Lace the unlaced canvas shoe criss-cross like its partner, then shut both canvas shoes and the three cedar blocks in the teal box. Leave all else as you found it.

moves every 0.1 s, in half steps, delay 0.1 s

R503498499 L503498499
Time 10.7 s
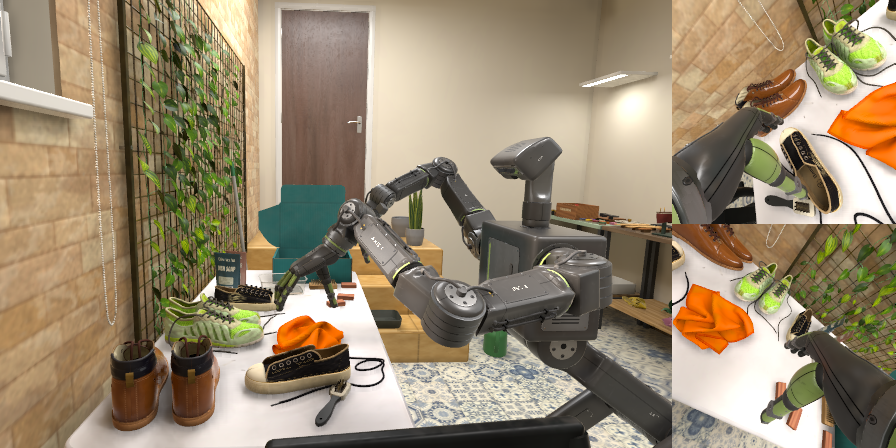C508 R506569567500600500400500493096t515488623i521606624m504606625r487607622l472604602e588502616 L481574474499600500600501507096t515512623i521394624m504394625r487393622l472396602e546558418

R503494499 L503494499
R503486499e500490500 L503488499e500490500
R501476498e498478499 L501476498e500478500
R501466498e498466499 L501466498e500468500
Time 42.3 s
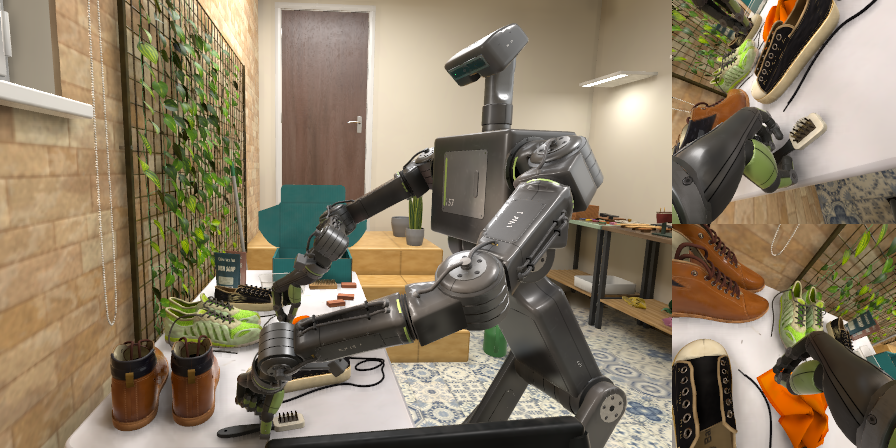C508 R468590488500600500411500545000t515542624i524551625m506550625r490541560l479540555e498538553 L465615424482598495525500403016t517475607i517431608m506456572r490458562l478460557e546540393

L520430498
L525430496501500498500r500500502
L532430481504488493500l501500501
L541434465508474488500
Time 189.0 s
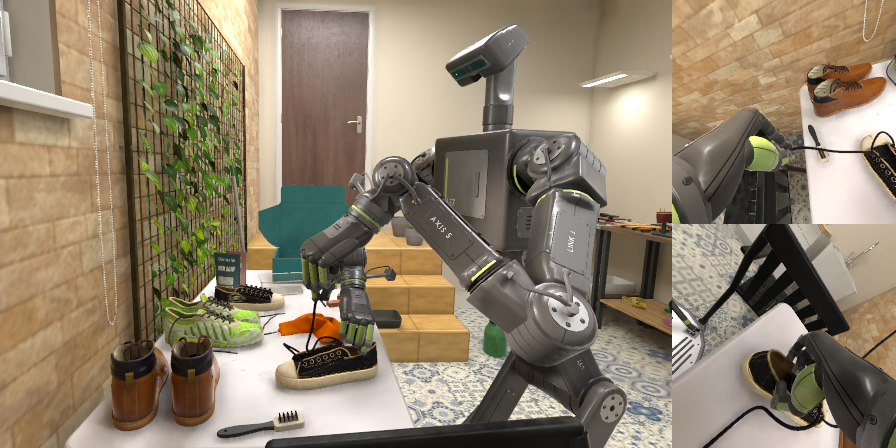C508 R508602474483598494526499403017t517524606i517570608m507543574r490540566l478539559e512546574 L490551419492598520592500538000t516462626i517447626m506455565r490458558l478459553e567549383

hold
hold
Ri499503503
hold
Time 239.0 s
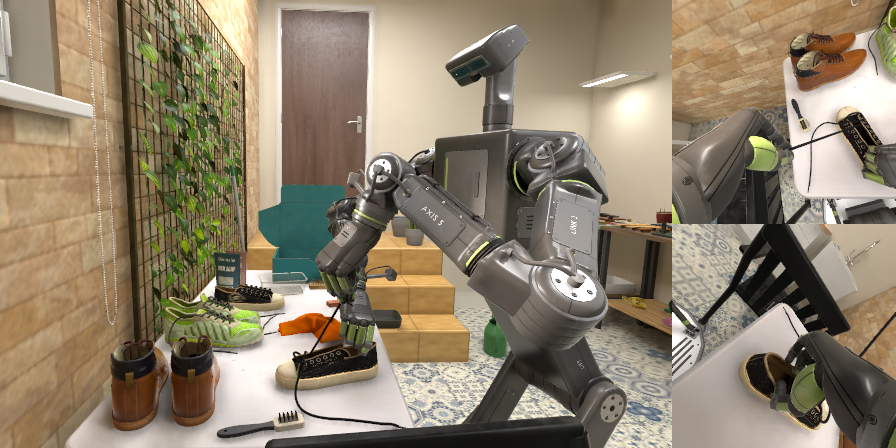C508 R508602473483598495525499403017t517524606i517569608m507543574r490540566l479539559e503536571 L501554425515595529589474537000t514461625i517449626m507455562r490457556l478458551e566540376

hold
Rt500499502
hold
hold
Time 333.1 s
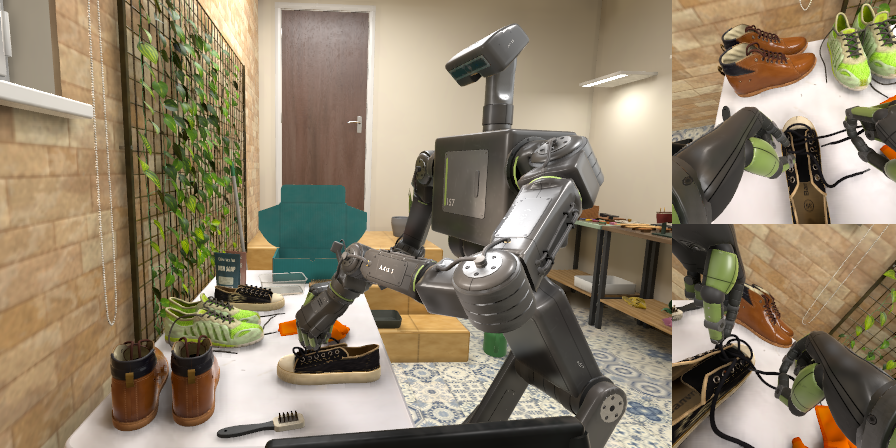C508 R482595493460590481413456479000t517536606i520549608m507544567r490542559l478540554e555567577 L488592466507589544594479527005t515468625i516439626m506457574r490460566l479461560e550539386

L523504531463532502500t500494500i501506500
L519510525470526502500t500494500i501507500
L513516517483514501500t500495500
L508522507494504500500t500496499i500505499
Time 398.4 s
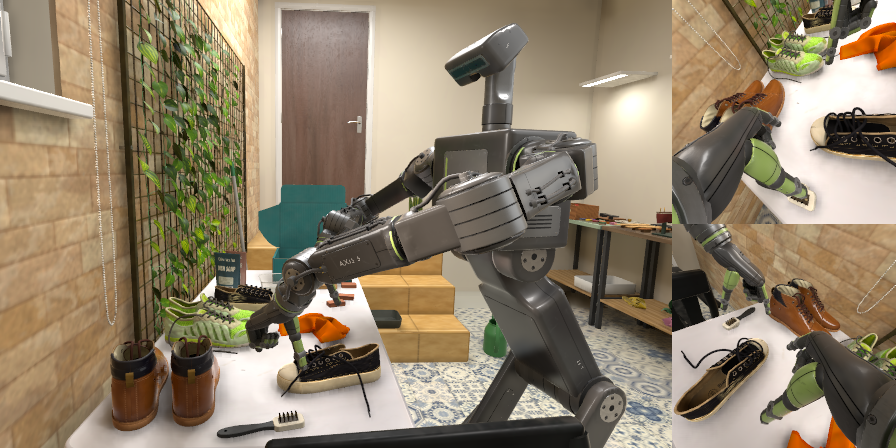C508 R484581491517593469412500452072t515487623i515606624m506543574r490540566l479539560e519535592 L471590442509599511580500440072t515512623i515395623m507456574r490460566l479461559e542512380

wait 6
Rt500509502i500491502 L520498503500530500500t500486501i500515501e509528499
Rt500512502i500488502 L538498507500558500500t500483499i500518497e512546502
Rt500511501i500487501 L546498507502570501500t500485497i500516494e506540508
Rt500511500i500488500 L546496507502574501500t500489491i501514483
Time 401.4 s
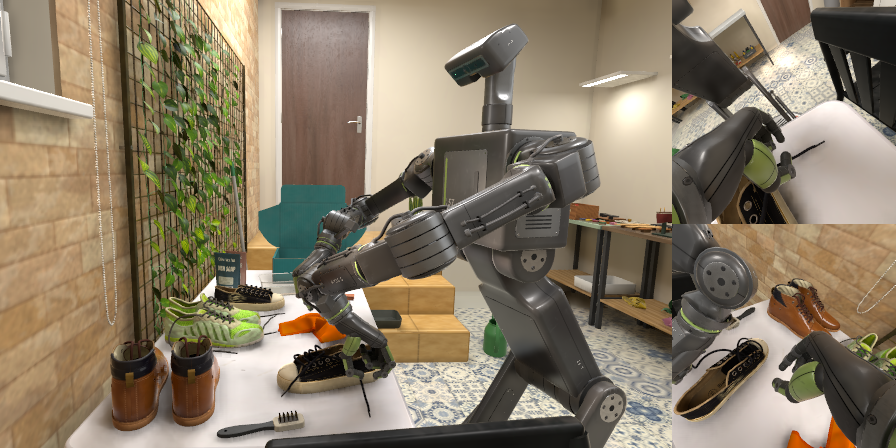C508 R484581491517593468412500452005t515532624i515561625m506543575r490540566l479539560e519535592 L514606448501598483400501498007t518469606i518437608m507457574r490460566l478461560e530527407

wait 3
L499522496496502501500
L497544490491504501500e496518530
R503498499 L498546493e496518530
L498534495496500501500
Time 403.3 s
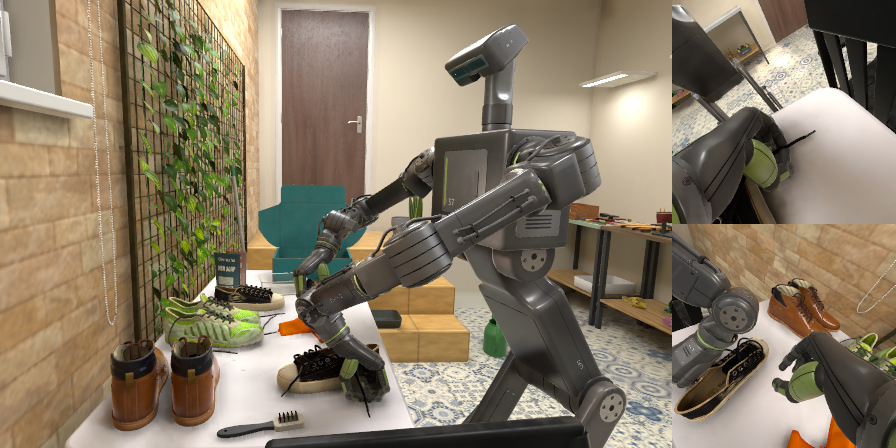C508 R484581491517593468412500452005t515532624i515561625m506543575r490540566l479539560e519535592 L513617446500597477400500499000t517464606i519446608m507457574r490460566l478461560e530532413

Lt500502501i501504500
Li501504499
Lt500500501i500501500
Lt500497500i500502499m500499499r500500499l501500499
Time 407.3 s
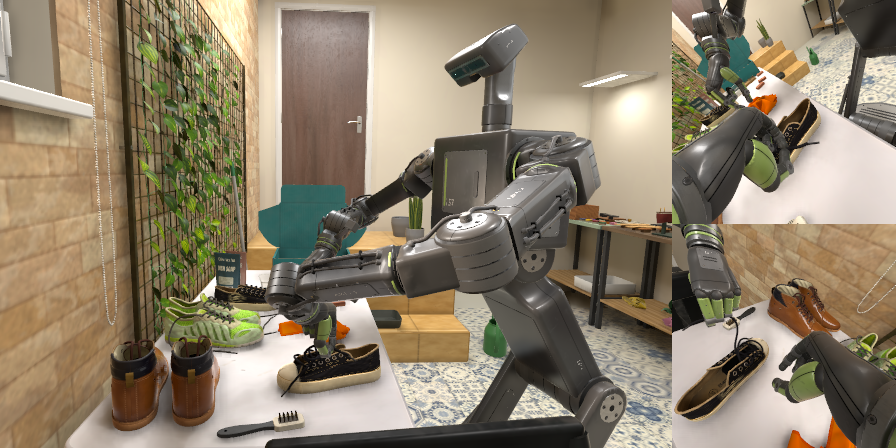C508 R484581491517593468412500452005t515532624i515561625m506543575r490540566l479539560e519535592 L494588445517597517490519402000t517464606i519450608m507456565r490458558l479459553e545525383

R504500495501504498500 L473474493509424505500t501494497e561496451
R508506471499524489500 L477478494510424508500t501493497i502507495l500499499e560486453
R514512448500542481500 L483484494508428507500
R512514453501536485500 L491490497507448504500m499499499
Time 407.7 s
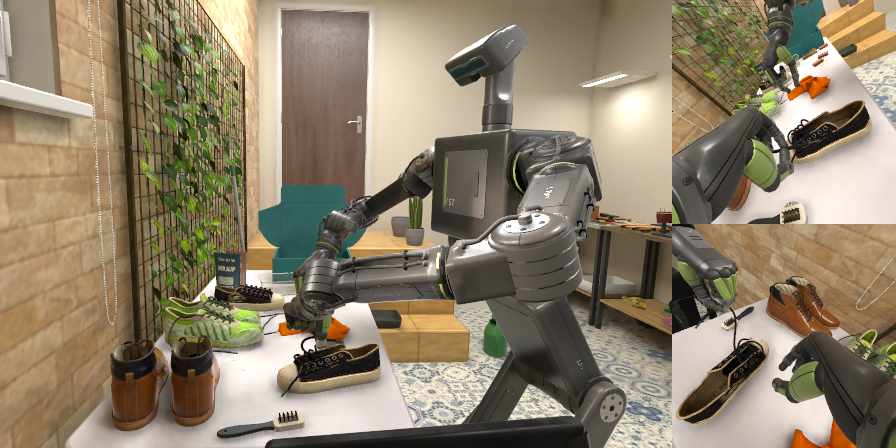C508 R485581488518593467409503458005t515532624i515561625m506543575r490540566l479539560e518538589 L488583444500596529542526413000t518464606i519451608m507456564r490457557l478458552e558523371

R507510473501520492500 L496494499505470504500t501494498
R505508485499512496500 L500500500501480503500t500496499i501505497
R506508487499510496500 L499500502501480503500t500497499i501504498m500501501r500500501l500501501
R506508487501510496500 L500500500501480503500m500501503
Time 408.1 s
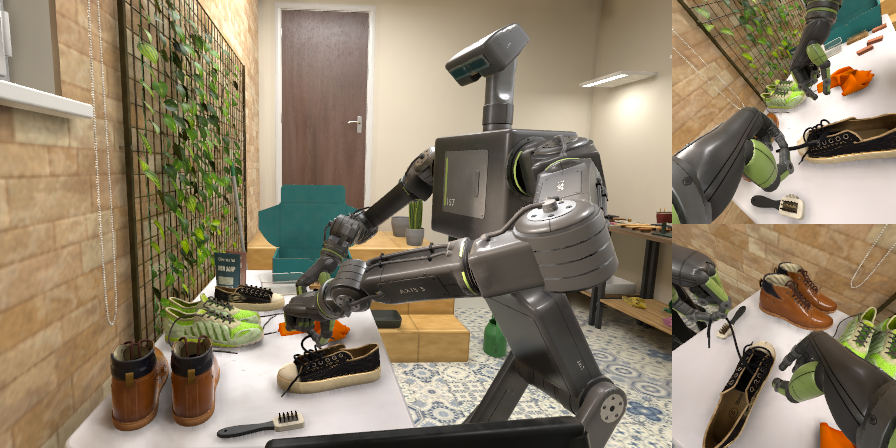C508 R487584481519591463403511476005t515532624i515561625m506543575r490540566l479539560e517547580 L486582443489594531564531430000t518464606i519451608m506455563r490457557l478458551e562519367

R505508487501510496500 L501500498499480502500i501504497r500501502l501501502e491468497
R505508487499508496500 L501498503501482503500
R505508485499508496500 L502498505501484503500m500500501
R506512483499512496500 L506502500501478503500m500500501
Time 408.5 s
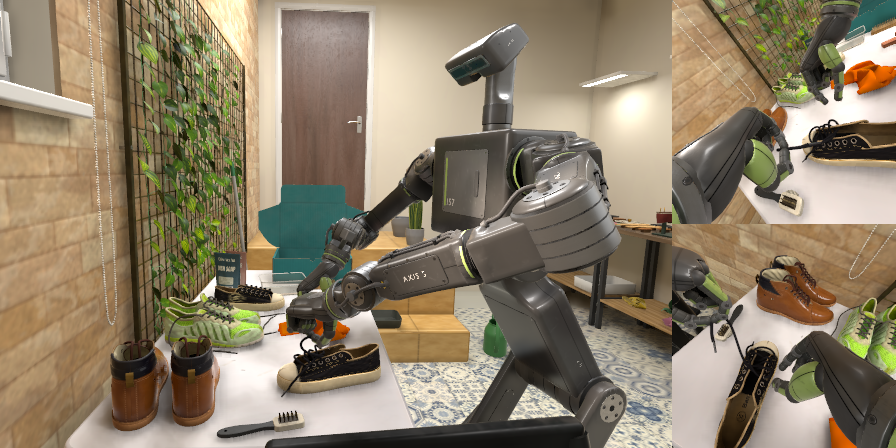C508 R488586478520591462402514483005t515532624i515561625m506543575r490540566l479539560e517550575 L485582443483594530573533440000t517464606i520450608m506456565r490458558l479459553e561514367

R506516481499516496500 L508508494499468504500r500500501
R507518479500516494500 L508510494498464506500
R507518479500516494500 L506508494498464506500
R506514483500514494500 L507510498500460506500
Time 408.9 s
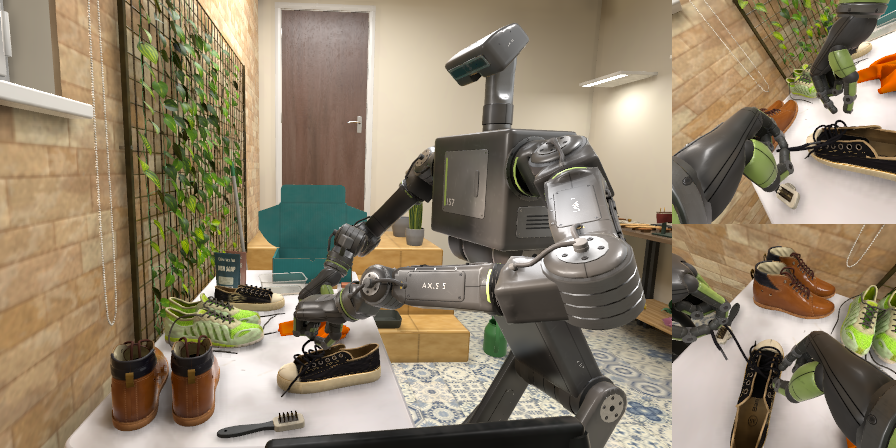C508 R489590473519590460402518493005t515532624i515561625m506543575r490540566l479539560e518554569 L486583443475593526583535456000t517464606i520450608m506456566r490458559l479459553e572532368

R503508492 L515520501499448508500
L522526499497438509500i501505497r500500499e555602567
L525530500496430511500t501495498i501505496m500500499e553604588
L525532502498430512500i501506496m500500498r499499498l500500499e543596603
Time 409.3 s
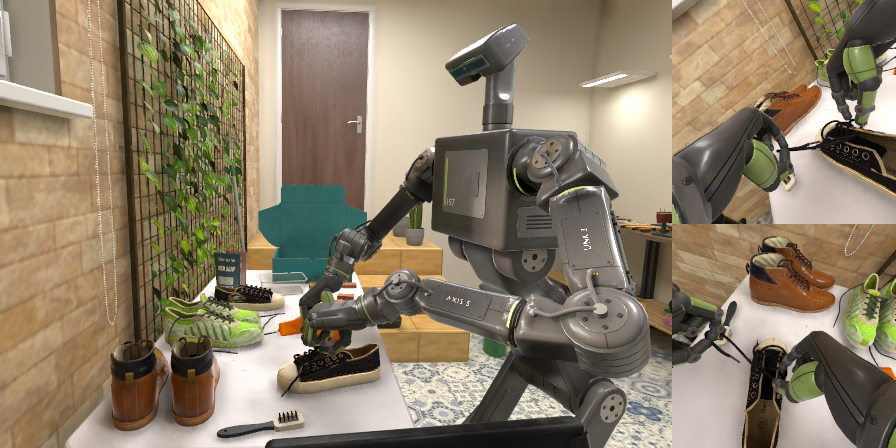C508 R489592471520589459402521500005t515532624i515561625m506543575r490540566l479539560e519556566 L488587442463592514591539488000t517464606i520450608m506456566r490458559l479459554e584551378

R502498501 L516532510499448510500t501494497r499499498l500499498e525570589
L506528519498472506500i501507495m500499498
L501516515497490501500i500506496r500499498
Ll500500499
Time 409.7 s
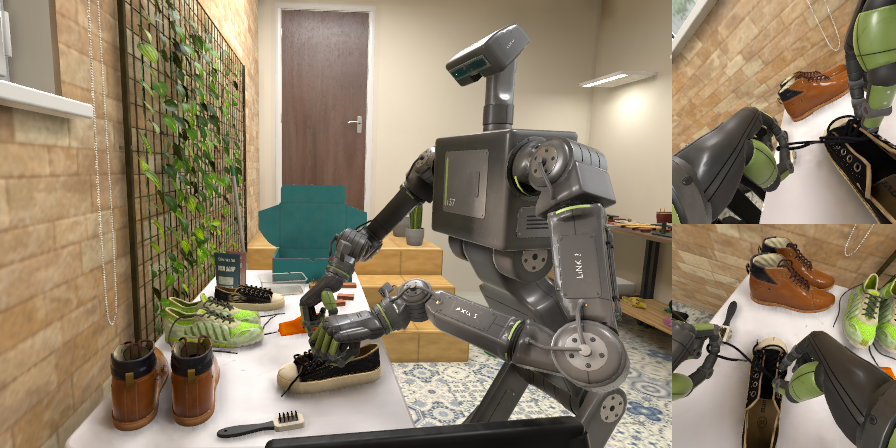C508 R489592471520589459402521499005t515532624i515561625m506543575r490540566l479539560e519557566 L491593443454589498586545523000t518463606i520451608m506455564r490457557l478458552e590566395

Lt500497499i501504497
Lm500501501r500501501l500501501
L501498503m500501502r500501502l501501502
Lr500501503
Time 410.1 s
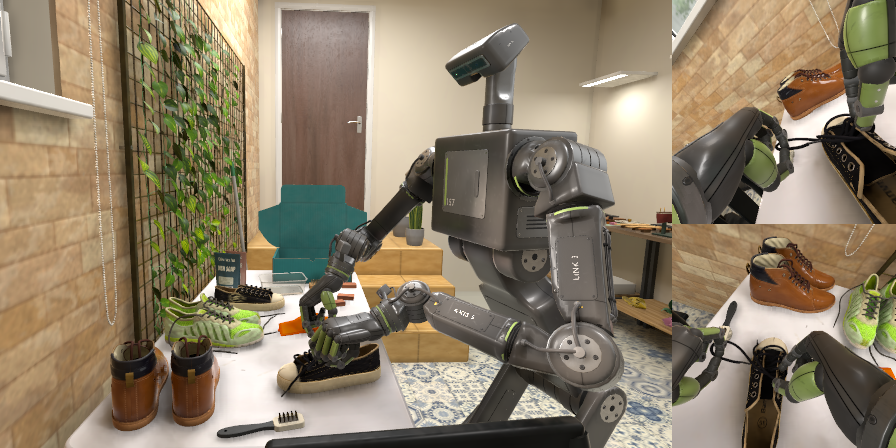C508 R489592471520589459402521499005t515532624i515561625m506543575r490540566l479539560e519557566 L491594443455589497586545524000t518464606i520451608m506455564r490457556l478458551e590567396

Lm500500502
Ll500500501
hold
hold
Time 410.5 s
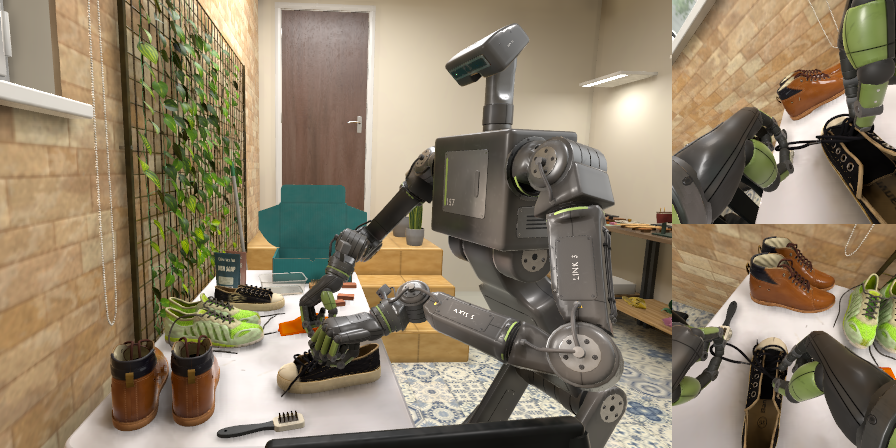C508 R489592471520589459402521499005t515532624i515561625m506543575r490540566l479539560e519557566 L491594444455589497586545523000t518464606i520450608m506456566r490458559l479459553e590567397

hold
R504498499504498501500t500501500i500499500
R519498494516484508500t500505500i501495500
R534498486530472512500
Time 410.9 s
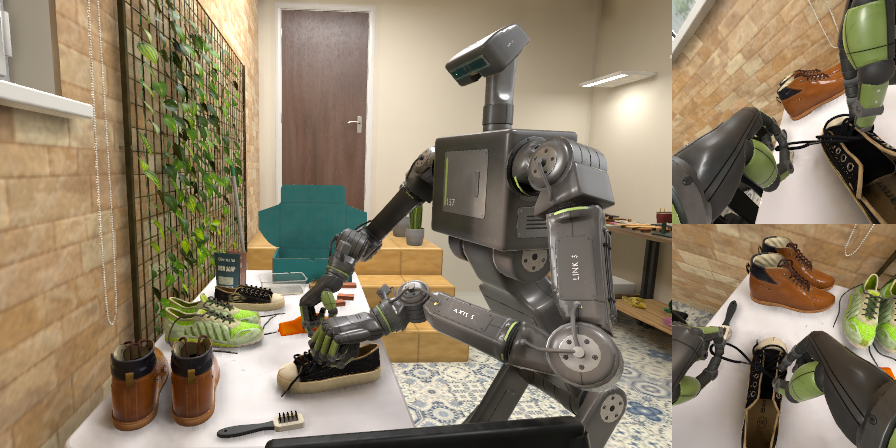C508 R489592471520590460402521499005t515532624i515561625m506543575r490540566l479539560e519557565 L491594444455589497586545523000t518464606i520450608m506456566r490458559l478459554e590567397

R537500483533470513500t500505500i501495500e469490454
R533504484528474512500t499505500i500495500
R522516491517484506500i500495500
R512524496506494502500t500505500
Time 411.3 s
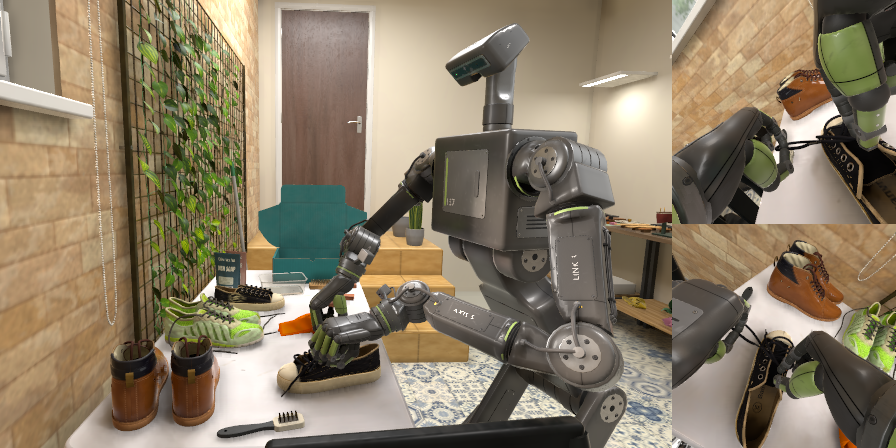C508 R496593469517597484403514483000t515538624i516555626m506543575r490540566l479539560e513555557 L491594443455589497586545523000t518464606i520450608m506456566r490458559l478459554e590567397

R501522496t501503499i501496499
R494518494t501509497i502491497m500500498r500500498l500501498
R484512492t500507497i501492497m500500497r500500497l500500497
R476508490t500505498i500495498m500500497r500500497
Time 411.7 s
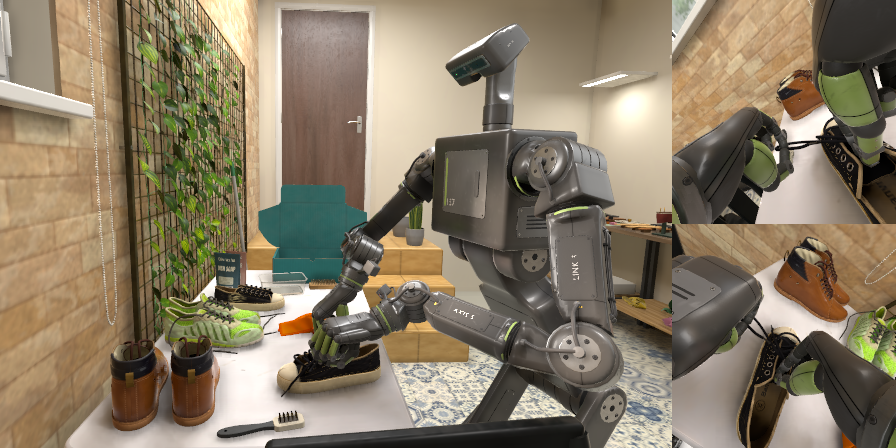C508 R497598467517598487403514481000t515541624i517552626m506543574r490540566l479539559e514556555 L491594444455589497586545523000t518464606i520450608m506456566r490458559l478459554e590567397

R472504488m500500497r500500497l500500498
R475502492t501505499m500500497 L502498501500502500500
R491498495494506504500t500502499i500498499m500500499r500501500 L500500500503510499500
R504496499489510509500t500496500i499505500m500500502r500500502l500500502 L498502499504522499500
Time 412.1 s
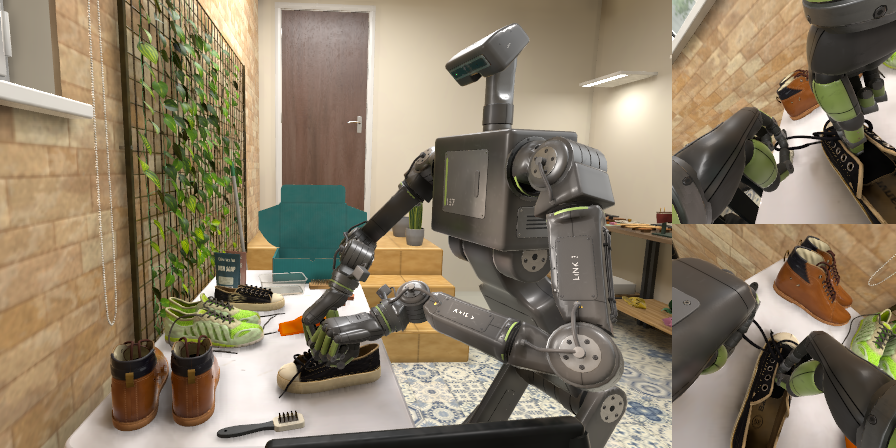C508 R491600465517598487403514480000t515541624i517552625m506543570r490540562l479539556e513556553 L491594443455589497586545523000t518464606i520450608m506456566r490458559l478459554e590567396

R513494500485512512500t500492500i499509500m500500505r500501503l500500503 L497502497504528499500
R515494501485514512500i499509500r500500502l500499502 L496502499505528498500
R513496498486514510500t501493500i499509500r500500502l500500502 L496504499507528498500
R510498497486512510500i499507500e517510506 L496504499507526498500
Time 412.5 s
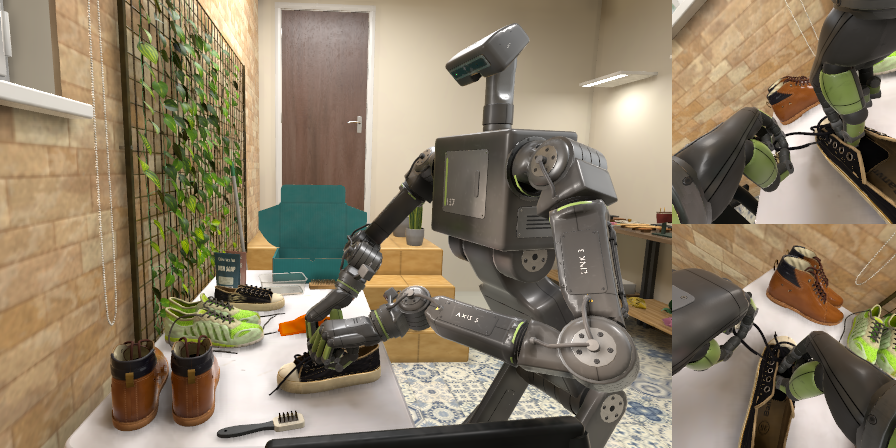C508 R492599465508597477401505488000t514535624i516558625m506543574r490541564l478539558e517559556 L490595444457590508590543508000t518464606i520450608m506456566r490458559l478459554e589561388

R508500496491508508500t501496501e508506503 L498500499504516499500
Rt501496501
Ri499502501
Rt502497501
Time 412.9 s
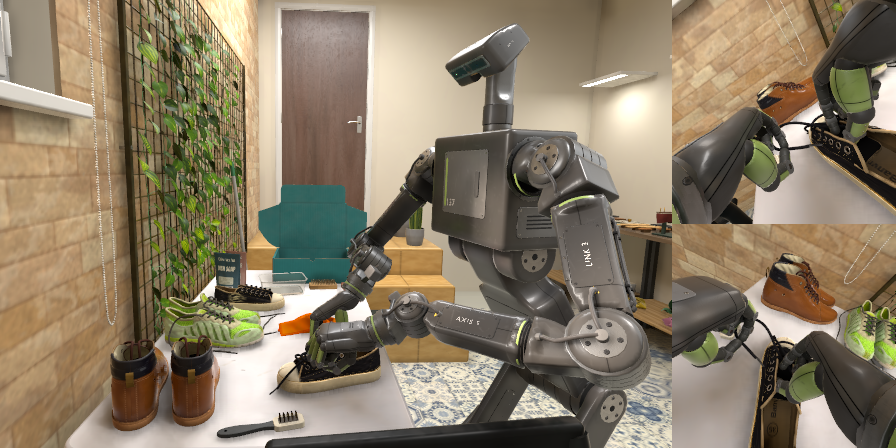C508 R493599464501596471400500494006t514533624i515563625m506544575r490540566l478539560e519560556 L490596444459590516591542498000t518464606i520450608m506456566r490458559l478459554e589557383

R502498501
Rt502497501i500500501
hold
hold
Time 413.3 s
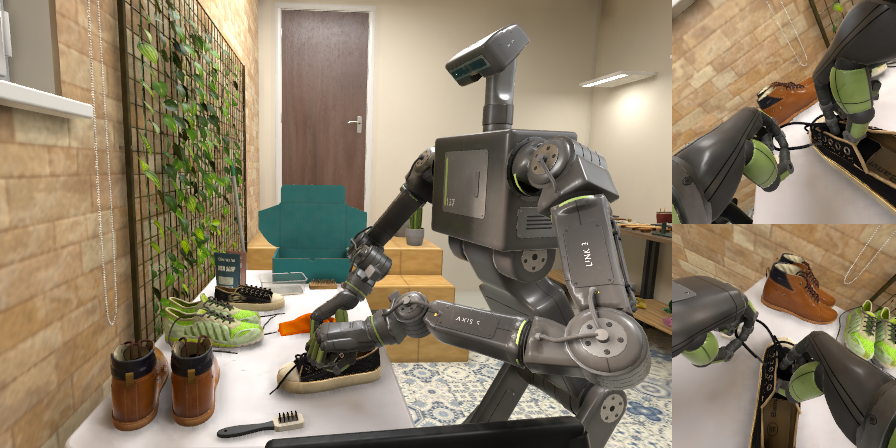C508 R493599464502596471400500494006t515532624i515563626m506544574r490540566l478539560e519560556 L490596444459590516591542498000t518464606i520450608m506456566r490458559l478459554e589557383

hold
Ri499500500
L501500503
L500502506
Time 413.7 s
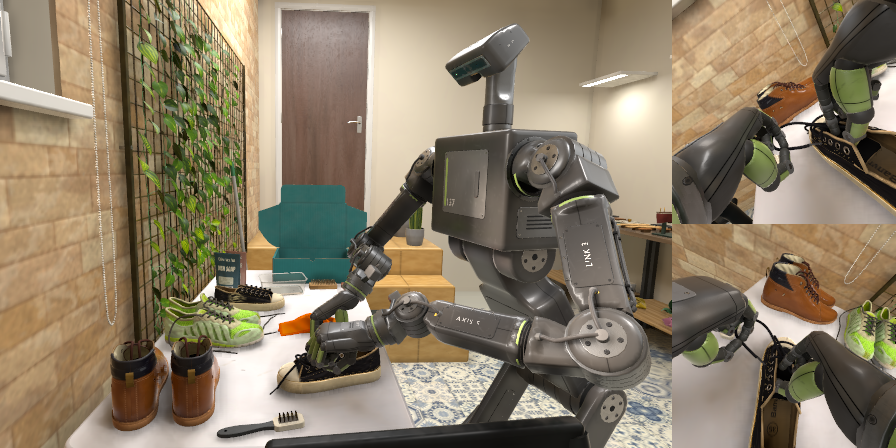C508 R493599464502596471400500494006t515532625i515562626m506544574r490540566l478539560e519560556 L490596444459590516591542498000t518464606i520450608m506456566r490458559l478459554e589557383

Ri500500499 L499504508
L499504508
Rt501499500 L500502506
L501500504
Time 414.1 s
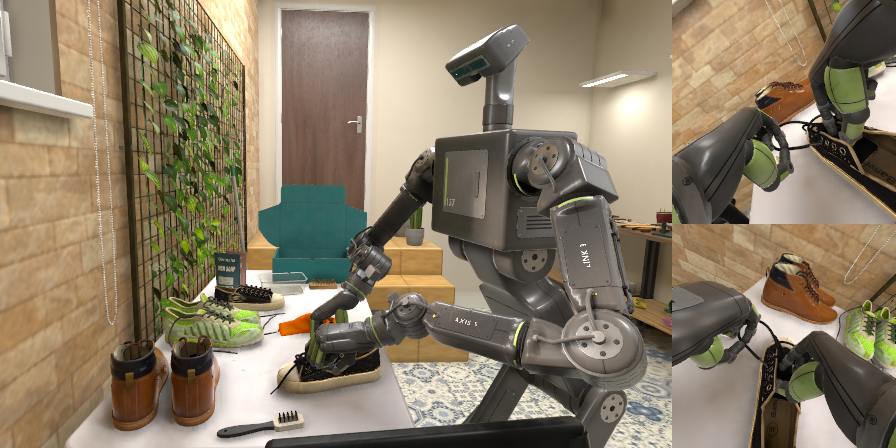C508 R493599464502596471400500494006t515531625i515561625m506544575r490540566l478539560e519560556 L489597445459590516591542498000t518464606i520450608m506456566r490458559l478459554e588558385

hold
Ri500501501
hold
hold
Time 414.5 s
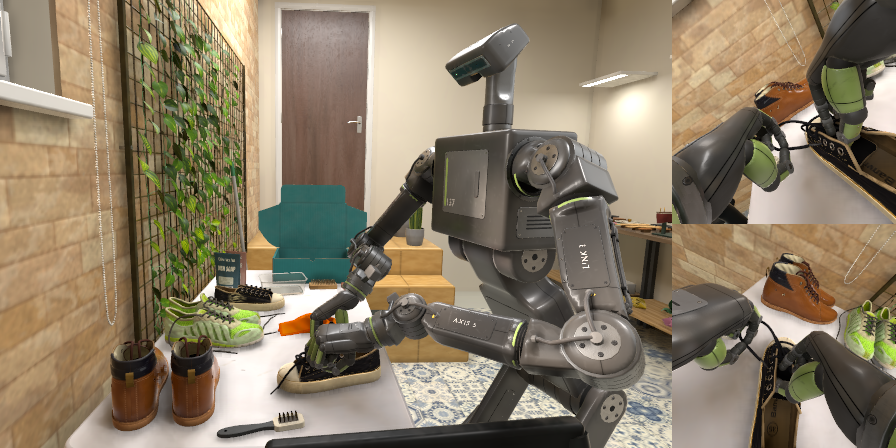C508 R493599464502596471400500494005t515532624i515561625m506544575r490540566l478539560e519560556 L489597446459590516591542498000t518464606i520450608m506456566r490458559l478459554e588559385

L501498504
Rt500499501
Ri499500500 L500500506
L500500506
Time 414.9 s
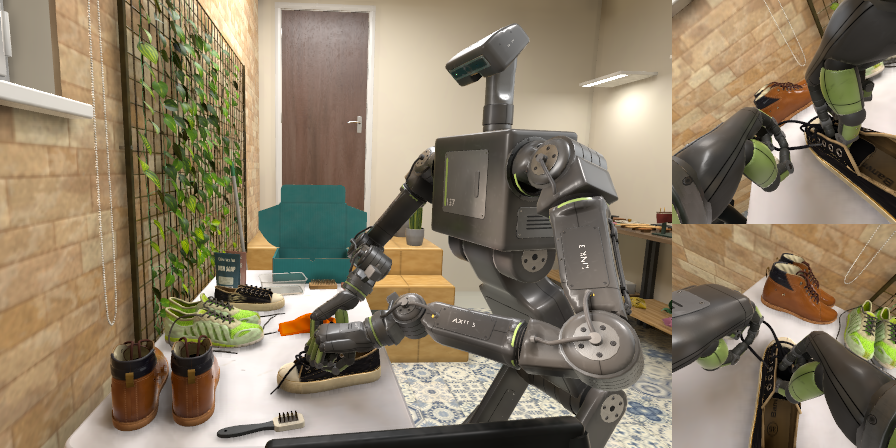C508 R493599464502596471400500494005t515532624i516562626m506544575r490540566l478539560e519560556 L489597446459590516591542498000t518464606i520450608m506456566r490458559l478459554e588559385

Rt500499500 L502502507
L504502506
L503502510
L502504511504498499500
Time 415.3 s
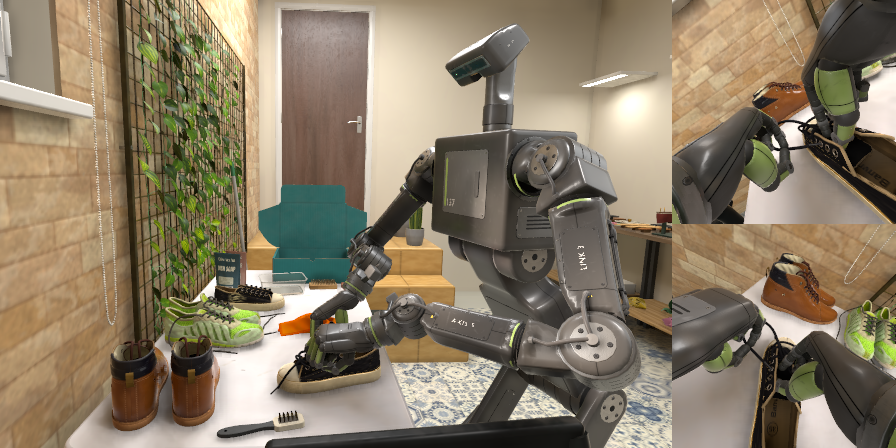C508 R493599464502596471400500494005t515532625i515561626m506544575r490540566l478539560e519560556 L489598447459590516591542498000t518464606i520450608m506456566r490458559l478459554e588560386

L506510515513496498500
Rt501499500 L507512517515496499500
L508508520508496501500
L509506522
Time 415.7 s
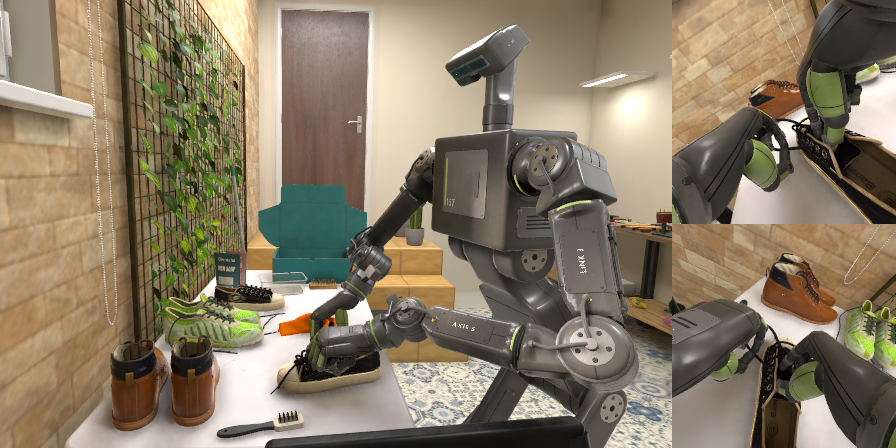C508 R493599464502596471400500494005t515532625i515561626m506544575r490540566l478539560e519560556 L490600450459589522591541503000t518464606i520450608m506456566r490458559l478459554e589562389

L509506522499498502500e503510516
Ri500500499 L509506522499496502500
L509506524
L509504518500498500500
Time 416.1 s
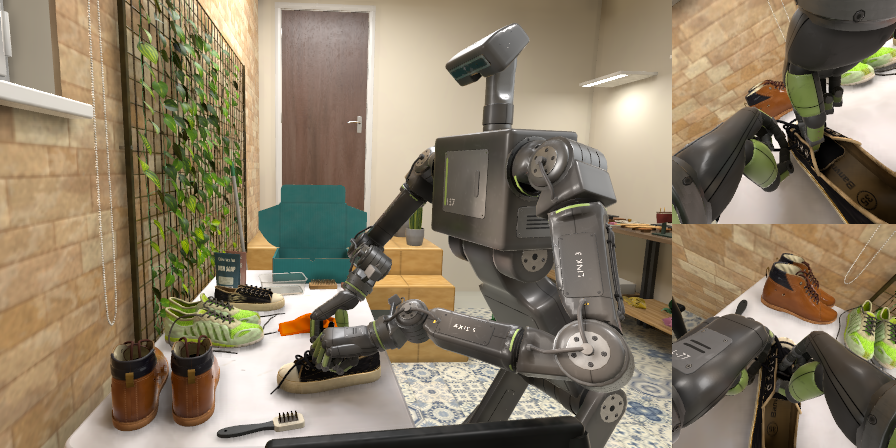C508 R493599464502596471400500494005t515532624i515561625m506544575r490540566l478539560e519560556 L492602455458588522590542506000t518464606i520450608m506456566r490458559l478459554e590565393

hold
Ri500501501 L502500501
Li500505497
Lt500496498m500500499r500500499l500500499
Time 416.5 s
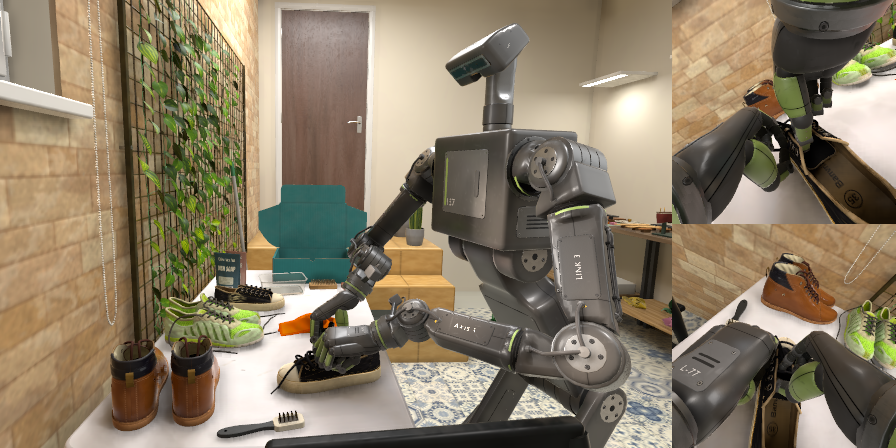C508 R493599464502596471400500494005t515532624i516561625m506544575r490540566l478539560e519560556 L492602457457588521590542507000t517463606i520450608m506456566r490458559l478459554e591566395

hold
L502498501t501497499i501504497
Rt501499500 Lm500500501l501500500
Lr500500501l501500501
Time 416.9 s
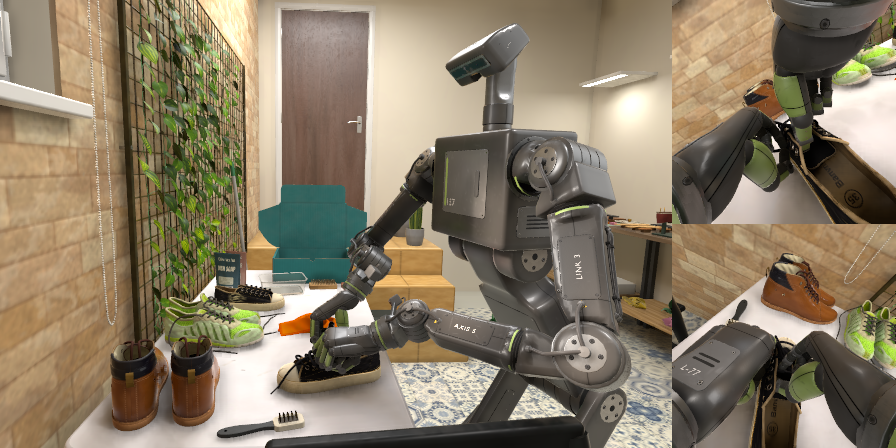C508 R493599464502596471400500494005t515532624i516561626m506544575r490540566l478539560e519560556 L492602457457588521590542507000t517464606i519450608m506455566r490458558l478459553e591566395

hold
hold
hold
R498500499i499500500
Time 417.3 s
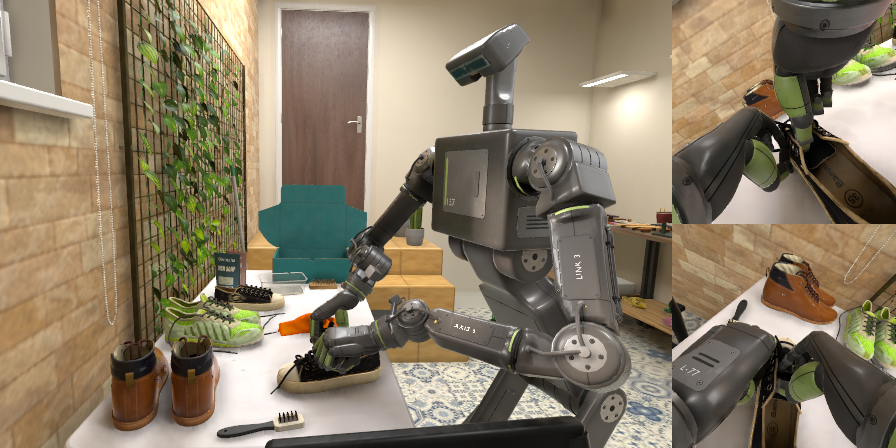C508 R493599464502596471400500494005t515532624i516561626m506544575r490540566l478539560e519560556 L492602457458588521590542507000t517464606i519450608m506456566r490458559l479459554e591566395

R497500497t501504500i500495500
R497500497t500504500
Rt500505500i500495500
Rt501505500i501494500
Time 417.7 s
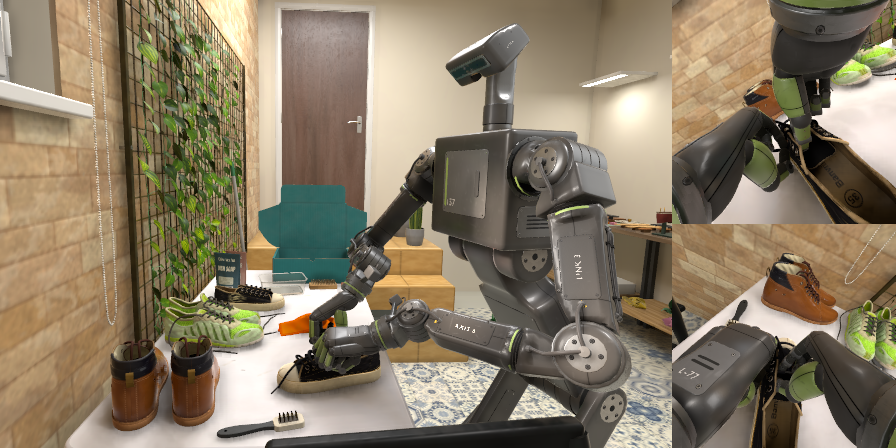C508 R493600463502596471400500494002t515534624i516558626m506544575r490540566l478539560e519560556 L492602457458588521590542507000t517464606i519450608m506456566r490458559l479459554e591566395

Rt501505500i501495500
Rt501505500i501494499
Rt501506500i501493498
Rt501507500
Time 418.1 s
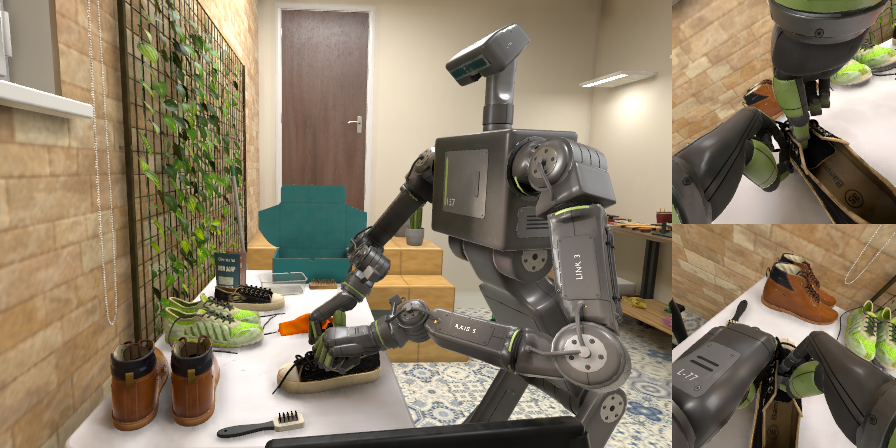C508 R492600463502596471400500494000t514537625i516554626m506544575r490540566l478539560e519560556 L492602457458588521590542507000t517464606i519450608m506456566r490458559l479459554e591566395

Rt501508499
Rt501507497
Rt502512496i502489496m500500497r500500498l501500498
Rr500500497
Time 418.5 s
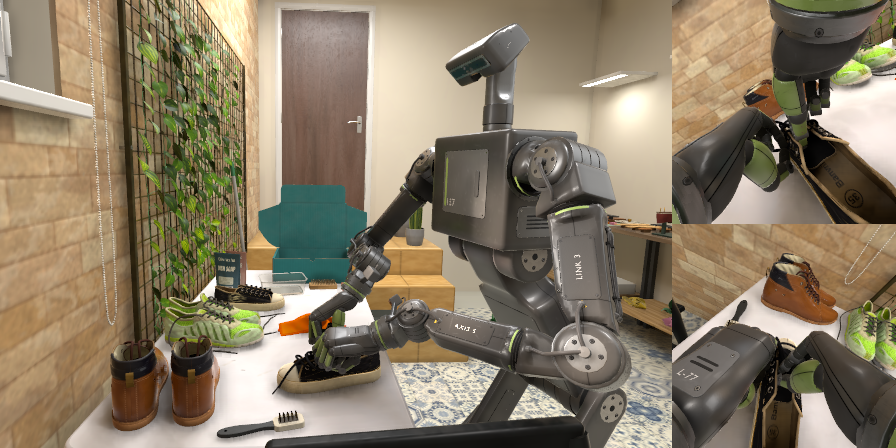C508 R492600463501596471400500494000t514539626i516553626m506544575r490540566l478539560e519560556 L492602457457588521590542507000t517464606i519450608m506456566r490458559l479459554e591566395

Rt501512496m500500497l501500497
Rm500500497r500500497
Rm500500497r500500497l501500498
Rm500500497l500500498
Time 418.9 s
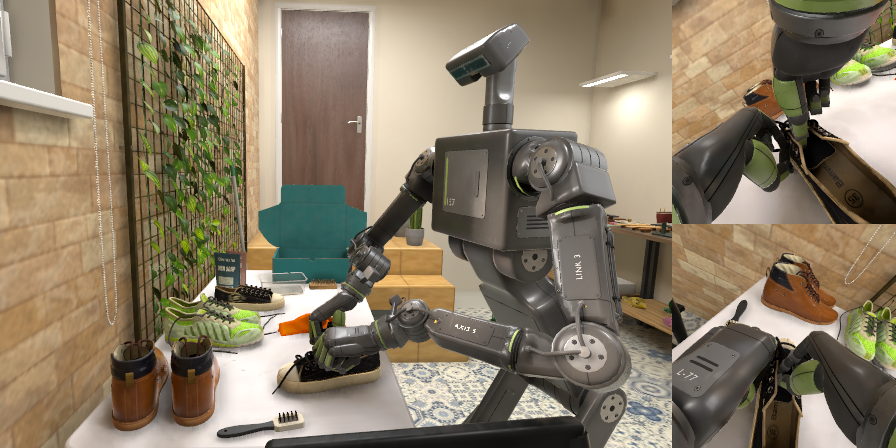C508 R492600463501596471400500494000t515540625i517553626m506544571r490540562l479539557e519560556 L492602457457588521590542507000t517464606i519450608m506456566r490458559l479459554e591566395

Rm500500497r500500497l500500498
Rm500500497l500500498
Rm500500497r499501498l500501498
Rm500500497 Lt500498499i500503498m500501501
